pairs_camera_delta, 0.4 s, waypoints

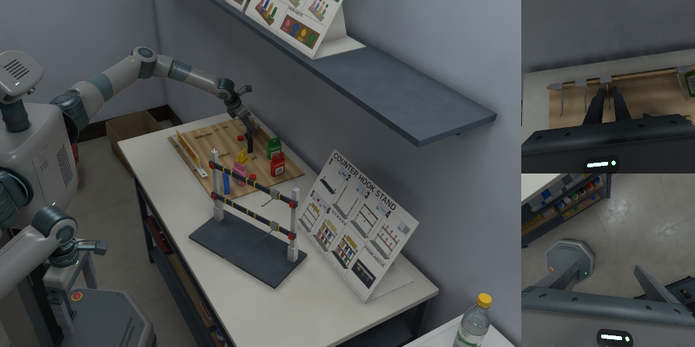R -428 317 1223, 0 80 60, -12 59 -80, 128. L -38 -196 2277, 42 57 71, 48 52 -71, 20. Base. Camera 1999, 0 -80 -60

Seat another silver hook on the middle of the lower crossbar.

R: position x=+0 y=+0 z=+0 rotation rx=+0.0 ry=+0.0 rz=-0.1 | L: position x=+0 y=-1 z=-2 rotation rx=-0.1 ry=-0.5 rz=-0.1 grip=-20 | base forward=+0 left=+0 turn_left=+0.0
